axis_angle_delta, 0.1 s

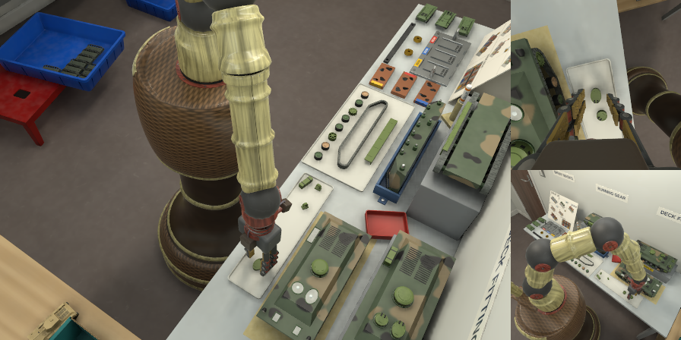R 328 -418 43, 0 0 -100, -91 41 0, 46. Base. Camera 485 -887 1089, -20 56 -80, 94 33 0

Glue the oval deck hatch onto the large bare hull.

position: 0.0 0.0 -1.2; rotation: -0.08 -0.06 -1.00 0.4; gripper: 3.8
base: 0.0 0.0 0.0
